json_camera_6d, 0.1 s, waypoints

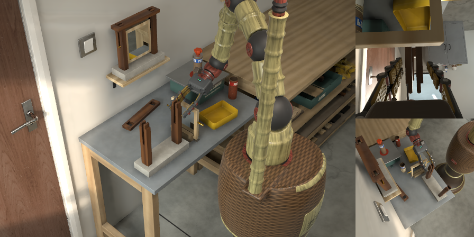R 8 -36 2075, -61 75 -24, 74 43 -52, 58. Camera 1485, 0 -78 -63
{"arm": {"position": [0.008, -0.036, 2.075], "rotation": [0.287, 0.499, 0.818, 0.736, 0.431, -0.522], "gripper": 0.058}}

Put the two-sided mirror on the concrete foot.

{"arm": {"position": [0.037, -0.078, 2.079], "rotation": [0.306, 0.417, 0.856, 0.785, 0.399, -0.475], "gripper": 0.058}}
